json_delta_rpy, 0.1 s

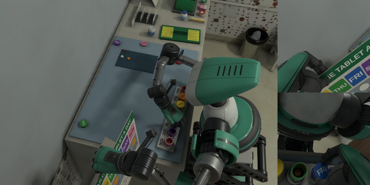R 300 52 64, -8 -13 -99, -88 48 1, 36, tips 14 20 124, 24 70 125, 7 71 125, -10 43 56, -22 42 51. L 495 461 365, 14 -3 -99, -97 20 -14, 0, tips 16 -39 124, 23 -54 125, 6 -52 125, -10 -43 56, -22 -42 51. Base. Camera 335 755 1172, 13 -59 -79, -97 -25 2

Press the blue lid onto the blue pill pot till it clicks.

{"right": {"position": {"x": -0.1, "y": -0.6, "z": -2.4}, "grip": 0.21, "thumb": {"thumb_x": 0.0, "thumb_y": -2.1, "thumb_z": 1.1}, "index": {"index_x": 0.5, "index_y": 1.9, "index_z": 1.0}, "middle": {"middle_x": 0.3, "middle_y": 0.9, "middle_z": 1.0}}}
